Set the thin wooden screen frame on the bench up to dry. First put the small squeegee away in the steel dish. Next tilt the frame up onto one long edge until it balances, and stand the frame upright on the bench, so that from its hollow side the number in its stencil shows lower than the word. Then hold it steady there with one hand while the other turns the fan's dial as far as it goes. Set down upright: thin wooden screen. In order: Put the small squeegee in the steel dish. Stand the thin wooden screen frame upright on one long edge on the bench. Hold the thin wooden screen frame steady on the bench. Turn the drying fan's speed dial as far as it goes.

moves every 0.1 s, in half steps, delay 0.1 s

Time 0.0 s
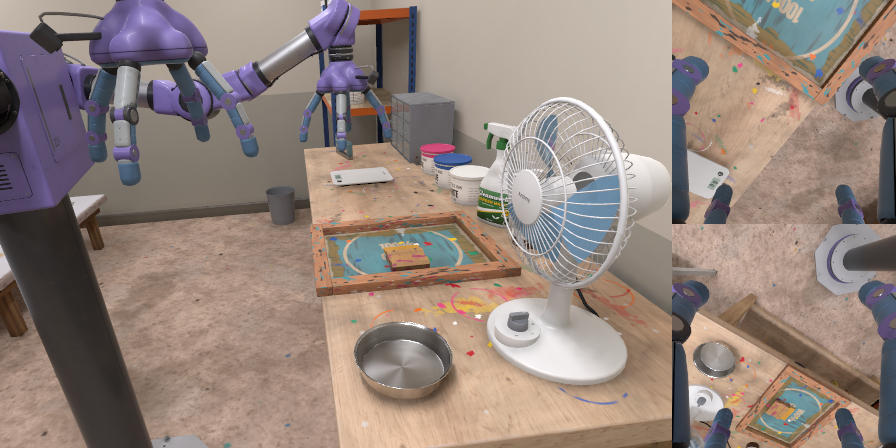C524 R443532397500600500508500600196t500390679i609500679m500609679r391500679 L503557528500600500492500400195t500610679i610500679m500390679r390500679

hold
Ri503500499r497500499
Ri513500494r487500494
Ri523500489r477500489
Ri526500486r474500486
Ri522500486r478500486
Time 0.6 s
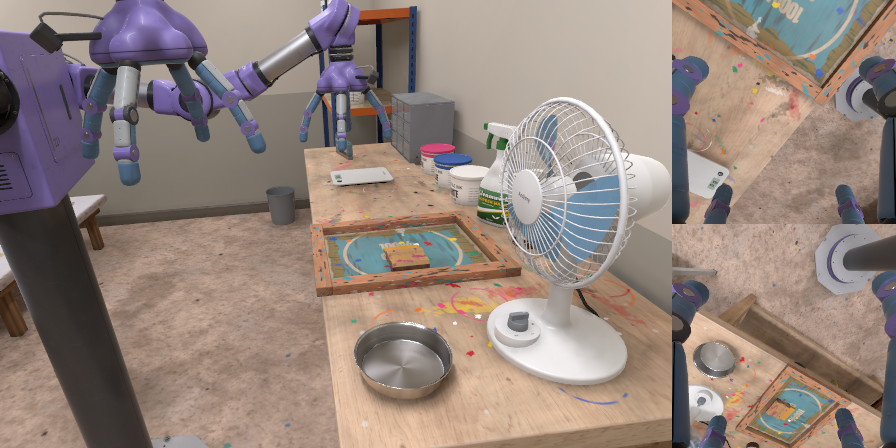C524 R443532397500600500508500600196t500390679i625500672m500609679r375500672 L503557528500600500492500400195t500610679i610500679m500390679r390500679

Ri516500488r484500488
hold
hold
R502500500t500501500m500499500 Lt500499500i499500500m500501500r501500500
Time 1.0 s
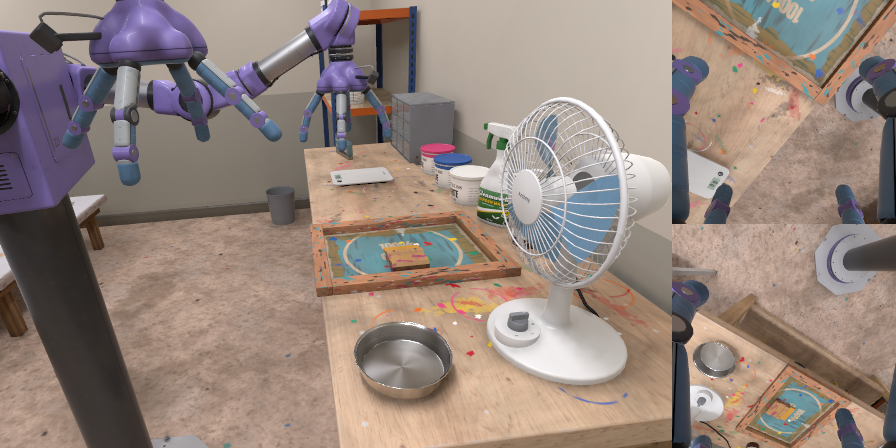C524 R443532397500600500508500600196t500390679i645500659m500609679r355500659 L503557528500600500492500400195t500610679i610500679m500390679r390500679

R516500503506500498500t500512500m500488500 L502500502498500498500t500488500i488500500m500512500r512500500
R534500506512500495500 L506498506496500498500i488500500m500512500r512500500
R565504509522500493500t500511500m500489500 L511498509492500496500t500489500i489500500m500511500r511500500
R589508511530500490500t500507499m500490499 L513496515488502495500t500494500i489500500m500511500r511500500
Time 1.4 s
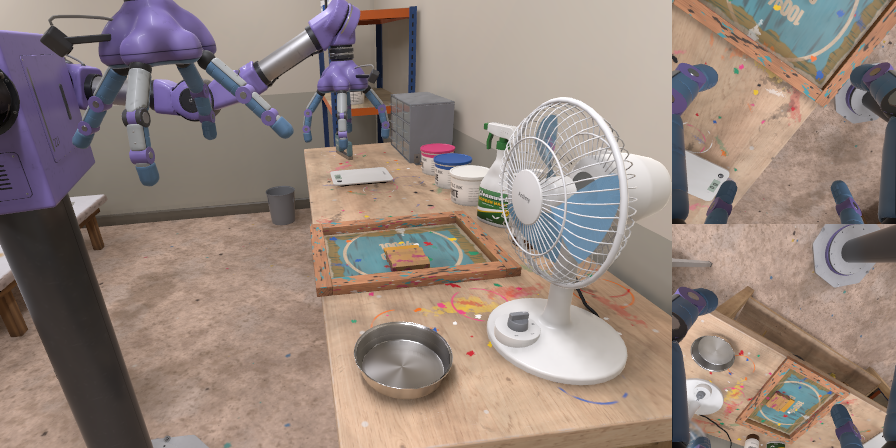C524 R448532398502600506508494599177t500401679i646500658m500598679r355500658 L504557528501600498492498400178t500599679i599500679m500401679r401500679

R601516513536500490500t500505500m500489500 L515496519486502493500t500495500i489500500m500511500r511500500
R603522513538500490500t500505500m500489500 L517496521486502493500t500495500i489500500m500511500r511500500
R597528513536500492500t500506500m500488500 L515494521486504491500t500494500i489500500m500511500r511500500
R591532513536500492500t500508500m500489500 L513494521486504491500t500493500i489500500m500511500r511500500
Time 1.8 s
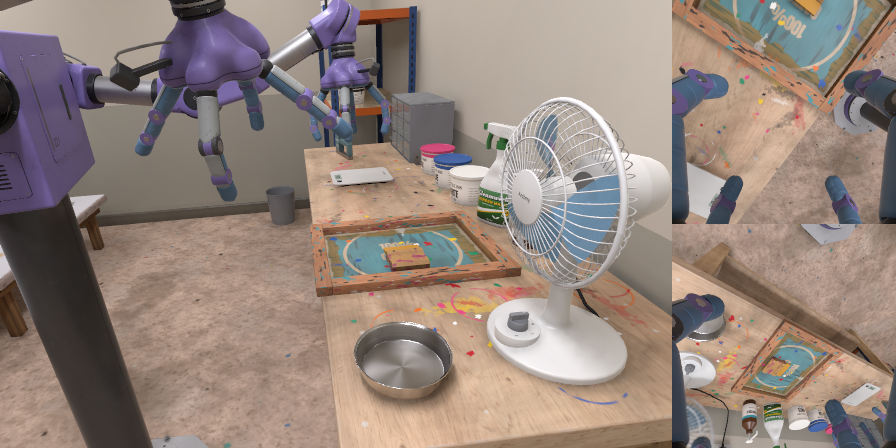C524 R469535401508595532507468594159t500408679i646500658m500586679r354500658 L508556532506599488490489401159t500592679i587500679m500413679r413500679

R583540518534500490500t500508500m500489500 L509494524486504493500t500492500i489500500m500511500r511500500
R579546520536500490500t500508500m500488500 L509492524488504493500t500491500i489500500m500511500r511500500
R575550522537500488500t500508500m500488500 L507490526488504493500t500491500i488500500m500512500r512500500
R573552524537502488500t500508500m500495500 L505490524486504493500t500491500i488500500m500512500r512500500
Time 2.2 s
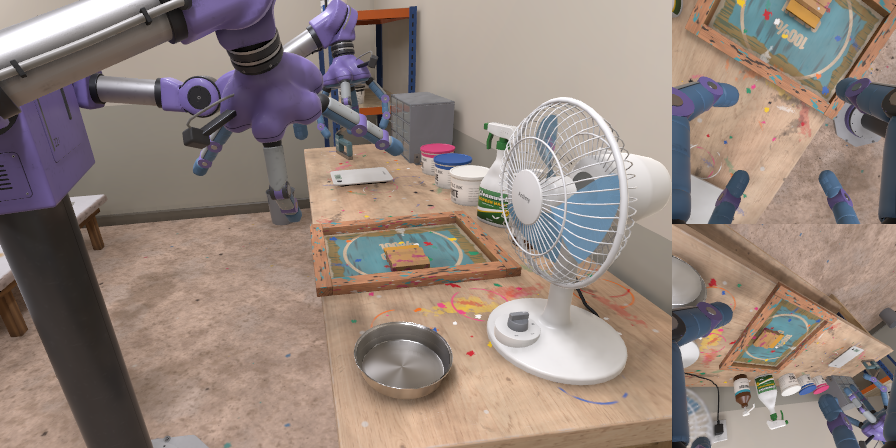C524 R486544406512583555504444583135t500418679i646500658m500572679r354500658 L510554536512597478486480403136t500582679i574500679m500426679r426500679

R567556527537504488500t500508500m500495500 L503490526486504491500t500491500i488500500m500512500r512500500
R564558529537504486500t500508500 L503490526486504491500t500491500i488500500m500512500r512500500
R555554527535506484500t500510500 L501490526486504493500t500489500i488500500m500512500r512500500
R551552527535508484500t500505500i499500501m500491499r501500501 L501488526486504493500t500488500i488500500m500512500r512500500
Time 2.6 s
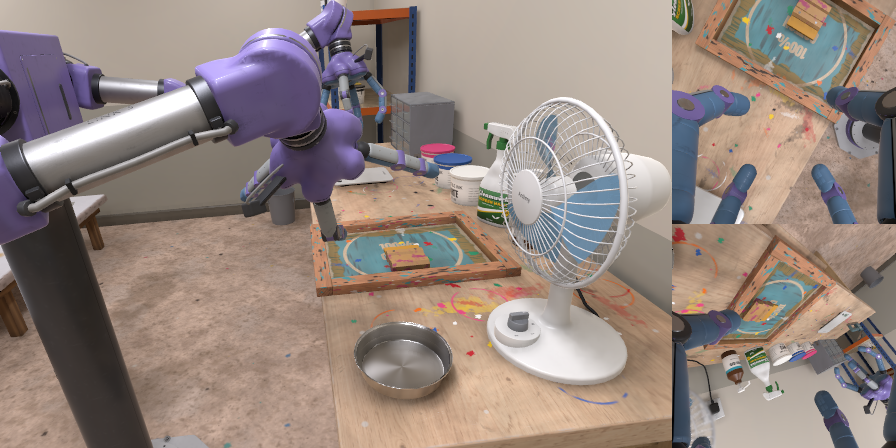C524 R500555412519563575499424565119t500428679i646500658m500567679r354500658 L511552541517593468482471406111t500571679i560500679m500440679r440500679

R547550528535510482500t500501500i500500499m500499500r500500499 L499490524486502493500t500488500i487500500m500513500r513500500
R543546528535512482500t500502500m500501500 L497488522486502493500t500488500i494500500m500506500r506500500
R539538526533516482500i501500499r499500499 L497488524486504493500t500487500i494500500m500506500r506500500
R537534524531518480500 L499488524486504491500t500487500
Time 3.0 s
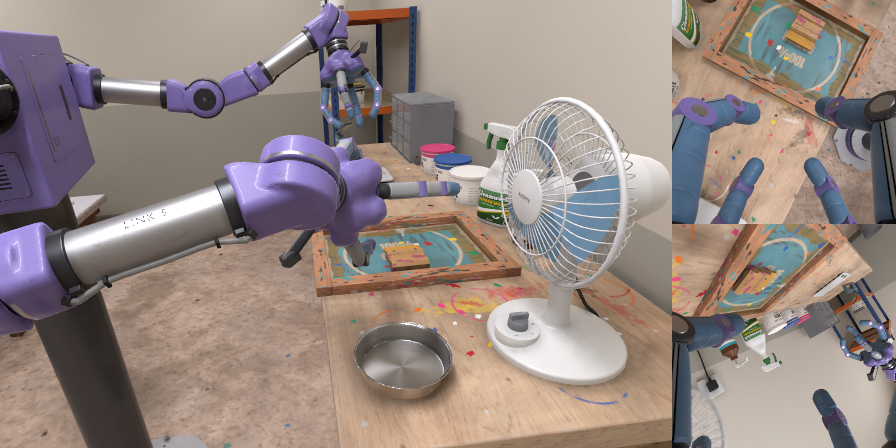C524 R510565418531539586493410544112t500433679i645500658m500564679r355500658 L511549546521588458478462410084t500556679i548500679m500452679r452500679

R535530520529520480500 L497488524486504491500t500495498i489500497m500511497r511500497
R533526516527524483500 L495488524486502493500t500499500i499500500m500501500r501500500
R531520514525526485500 L495488524486502493500t500498500m500499500
R531516510523528485500 L495488522486502491500i504500501r496500501
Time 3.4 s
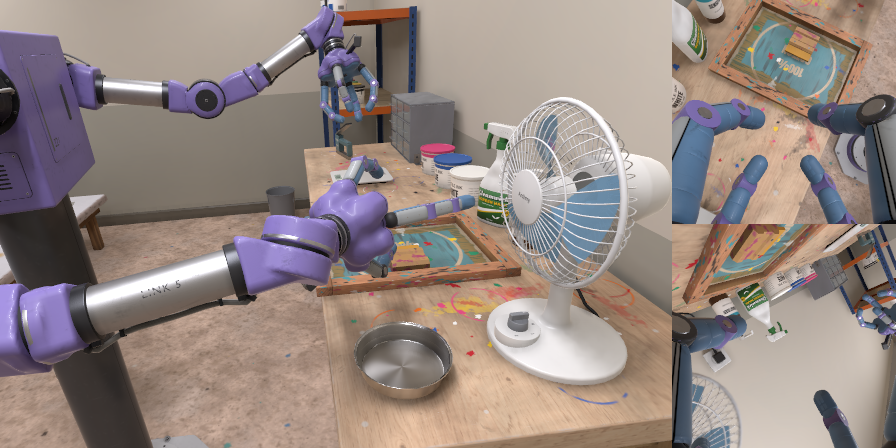C524 R518570422548516586486404526112t500434679i646500657m500565679r354500657 L510546551525582449473455415070t500548678i542500678m500458678r458500678

R530512506523530485500 L497488522486504491500
R528510503521532487500 L495490522486502491500
R528508501520534491500 L495488522486502491500
R528506499518534493500 L493492524486502493500
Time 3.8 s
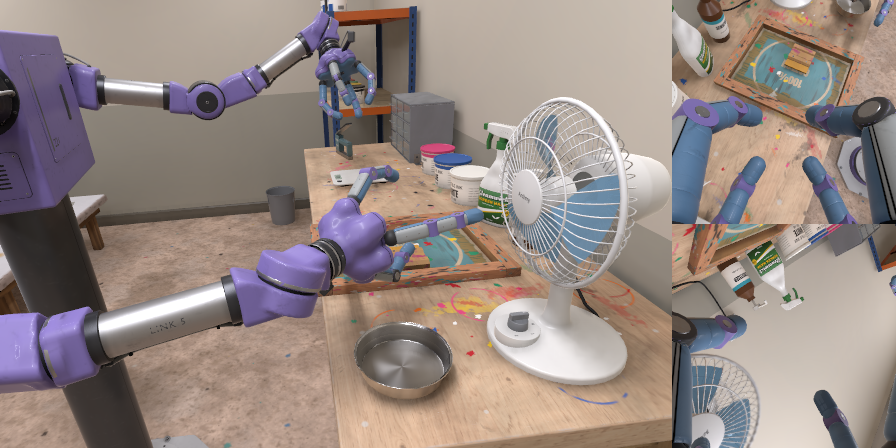C524 R525572423567498574480403514112t500434679i646500657m500565679r354500657 L509544555529574440468448421070t500545679i545500679m500455679r455500679

R526506495516536495500 L495490522486502491500
R526506491514538497500 L493490522486502491500
R523506489512538501500 L493492522486504491500
R523508489512538503500 L495494524486502491500
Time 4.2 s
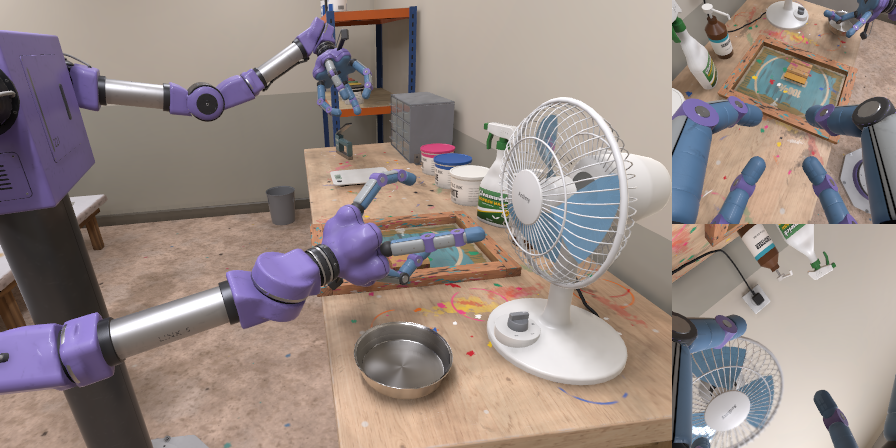C524 R532573420584488554481402509112t500434679i646500657m500565679r354500657 L508541560533566432463443427070t500545679i545500679m500455679r455500679

R518506491510532505500 L495494520490502493500
R514506495506524508500 L495496514492502494500
R512504495504520508500 L497496510492502494500
R510506499505518510500 L497498510494500494500
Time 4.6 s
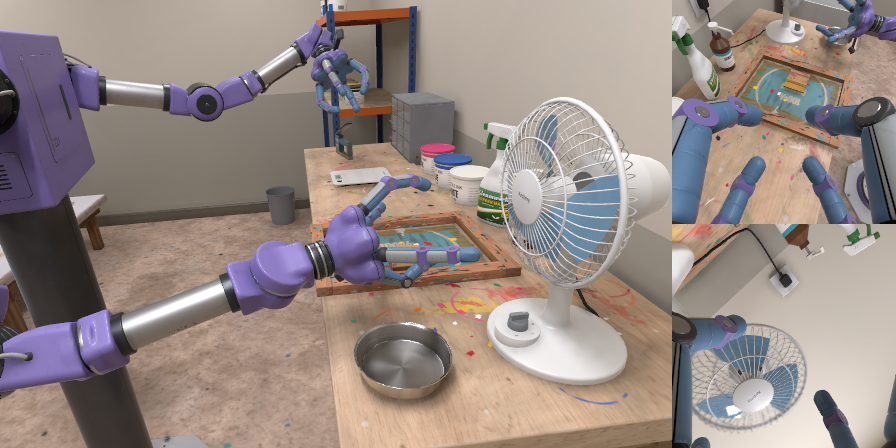C524 R536575417593489534487401506112t500434679i646500657m500565679r354500657 L507540563535558427459439432070t500545679i545500679m500455679r455500679

R512508499505522512500 L495496516492500494500
R516512499507526518500 L493494518488502493500
R516514505507528524500 L493496522488502491500
R515516513506526530500 L493496522487502489500
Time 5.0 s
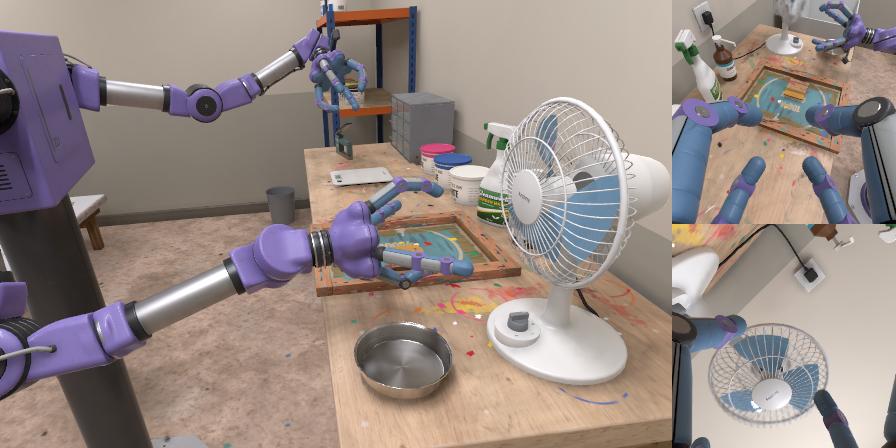C524 R539577417598499518498400503112t500434679i646500657m500565679r354500657 L506538567537551422455437437070t500545679i545500679m500455679r455500679

R513520521504522534500 L493496520485502489500
R514520529504516536500 L493498520486502491500
R512518537502512538500 L493496520488502493500
R512518543500508540500 L493494516490502493500
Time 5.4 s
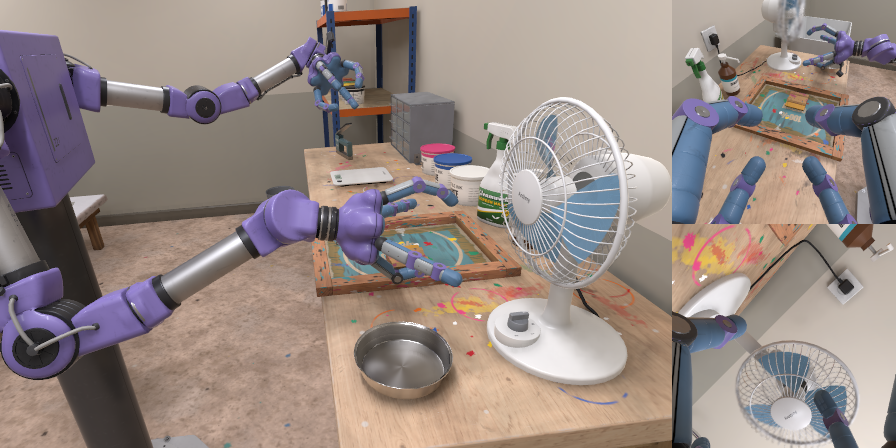C524 R541582421597523504523403499112t500434679i646500657m500566679r354500657 L505537571539540417449434444070t500545679i545500679m500455679r455500679

R513516551500504540500 L495496512492500494500
R513514555500500540500 L496498508494500496500
R513512557500496540500
R513512559500494540500
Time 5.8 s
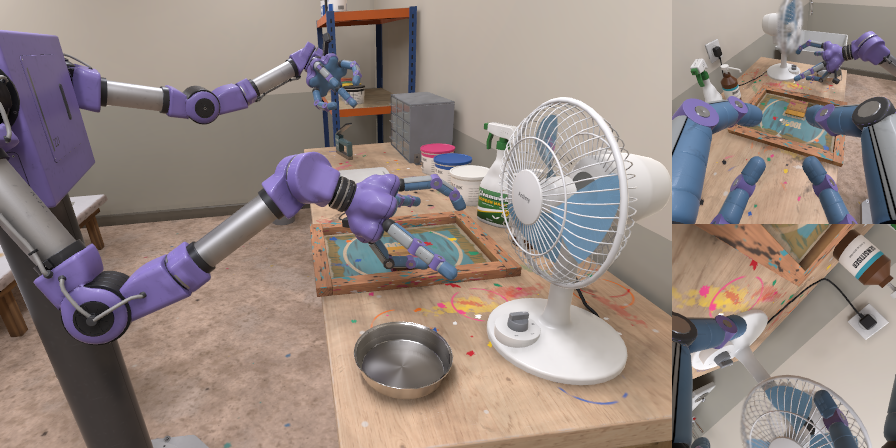C524 R544587432587549502549413499112t500434679i646500657m500566679r354500657 L504536573540534415447433448070t500545679i545500679m500455679r455500679

R511512560498494540500
R509512560496492540500
R509512560496492540500
R507512558496492538500
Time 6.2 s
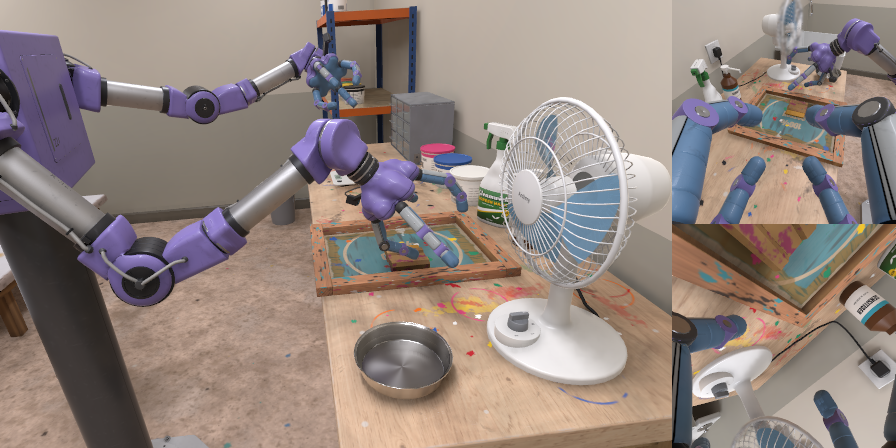C524 R545590445569572506572431503112t500434679i646500657m500566679r354500657 L504536573540534415447433448070t500545679i545500679m500455679r455500679

R503512556496494538500
R501514552496494540500
R495516550496494540500
R490520549496496538500
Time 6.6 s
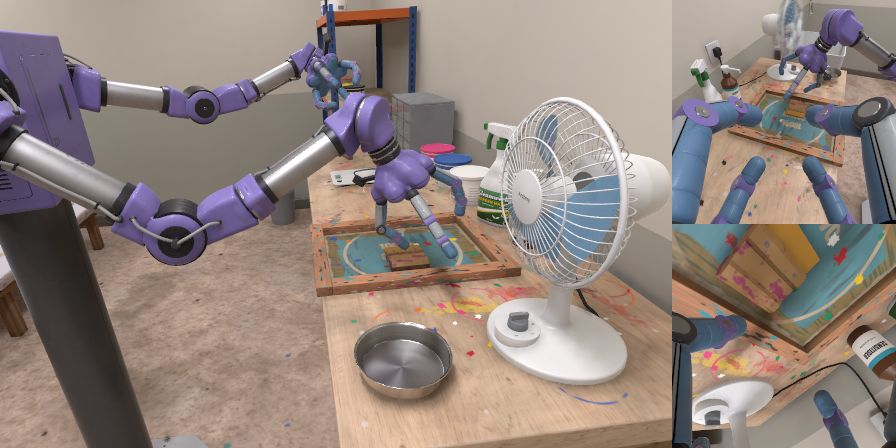C524 R545594457546589506588454509112t500434679i646500657m500566679r354500657 L504536573540534415447433448070t500545679i545500679m500455679r455500679

R482524545494498538500
R476526541494498538500
R472528537496500536500
R471526530496502532500
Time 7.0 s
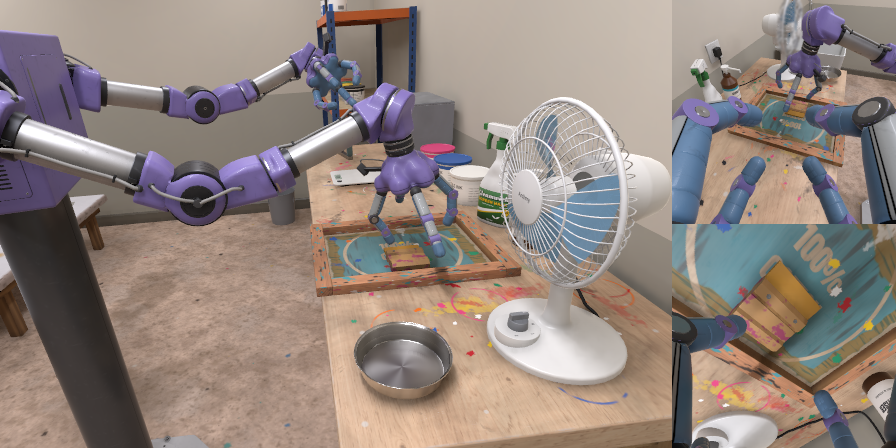C524 R540600466519598503597481512112t500434679i646500657m500566679r354500657 L504536573540534415447433448070t500545679i545500679m500455679r455500679

R475522521497502524500
R481514513499502514500
R490506505 L500500500
R496502500500500502500
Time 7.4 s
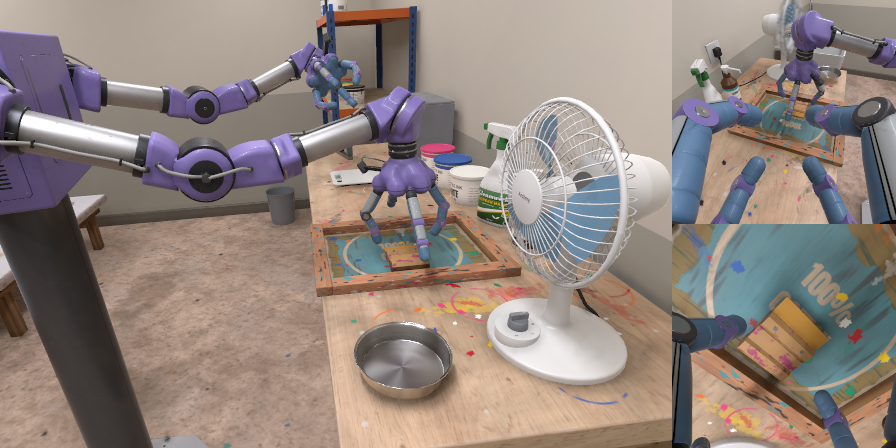C524 R535604470504600501599496511112t500434679i646500657m500566679r354500657 L504536573540534415447433448070t500545679i545500679m500455679r455500679

hold
hold
R502508500
R502516500
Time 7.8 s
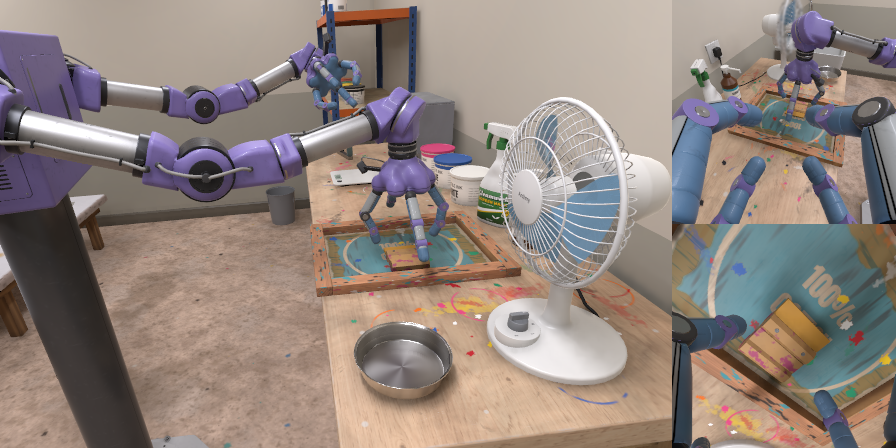C524 R534604470504600501599496511112t500434679i646500657m500566679r354500657 L504536573540534415447433448070t500545679i545500679m500455679r455500679

R504528498
R504538498500502500500
R504544498
R502542500t500506500m500494500
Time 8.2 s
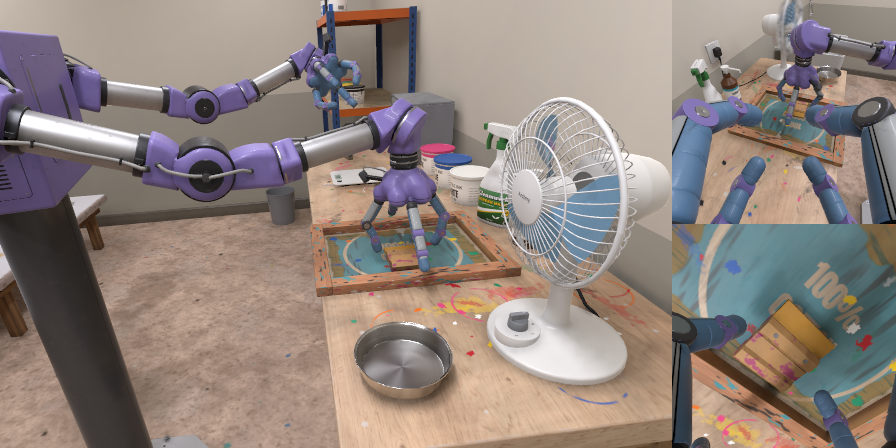C524 R535610470503600500599497510112t500434679i646500657m500566679r354500657 L504536573540534415447433448070t500545679i545500679m500455679r455500679

R500536500t500512500m500488500
R500528500t500512500m500488500
R500518500t500512500m500488500
R500510500t500511500m500488500
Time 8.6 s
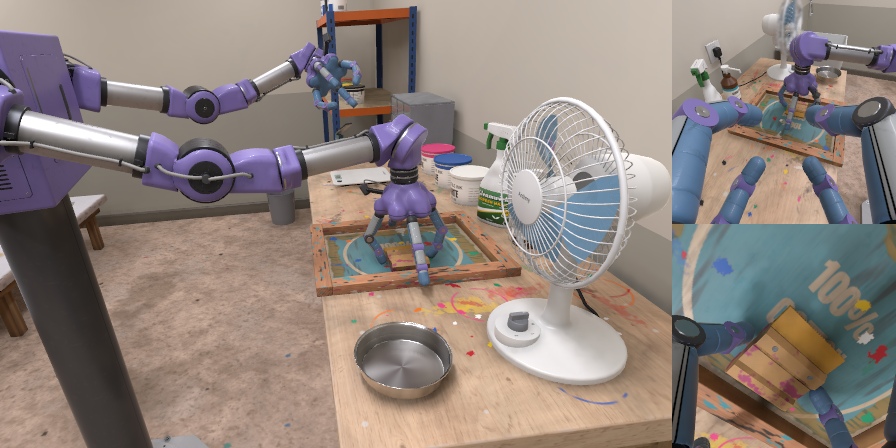C524 R535617470503600500599497510090t500445679i646500657m500555679r354500657 L504536573540534415447433448070t500545679i545500679m500455679r455500679

Rt500505499i498500501m500494499r502500501
R502510500t500511497i493500505m500486496r507500506
Rt500517494i492500506m500478492r508500506
Rt500518494i492500506m500477492r508500506
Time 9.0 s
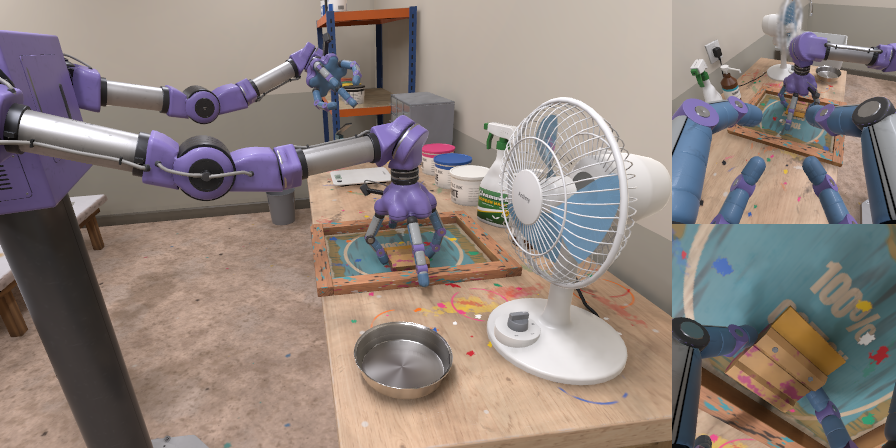C524 R535618470503600500599497510080t500449679i642500660m500549679r358500660 L504536573540534415447433448070t500545679i545500679m500455679r455500679

Rt500518494i492500506m500477492r508500506
Ri492500505r508500505
Ri492500505r508500505
Ri492500505r508500505
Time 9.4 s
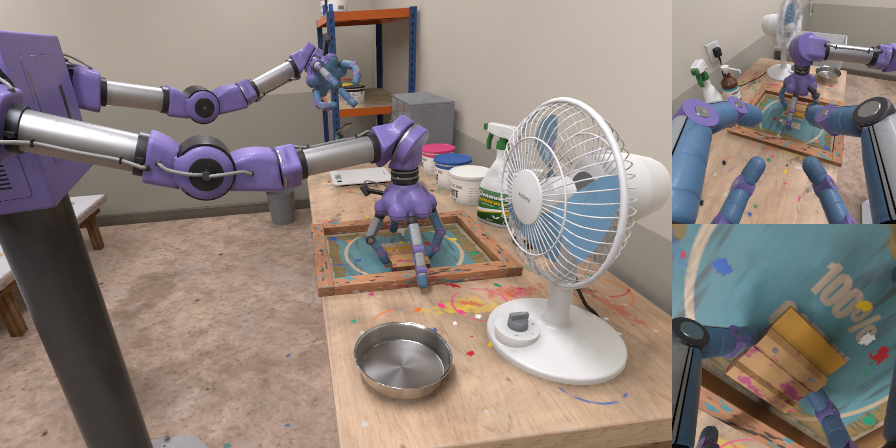C524 R535618470503600500599497510079t500450678i632500667m500549678r368500667 L504536573540534415447433448070t500545679i545500679m500455679r455500679

Ri494500504r508500505
Rt500517495i494500504r507500504
Ri494500504r508500504
Ri493500504r507500504
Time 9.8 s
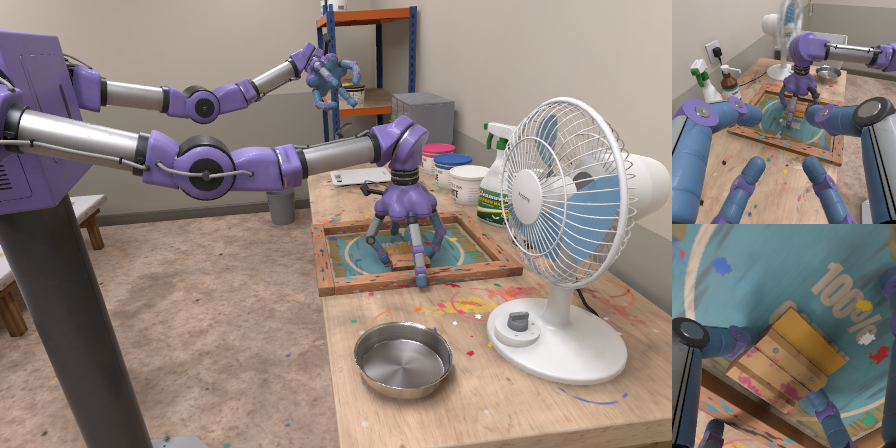C524 R535618470503600500599497510079t500451678i625500672m500549678r376500673 L504536573540534415447433448070t500545679i545500679m500455679r455500679

R500504500i493500504r506500503
R500494500i493500503r505500503
R498478500
R500448498
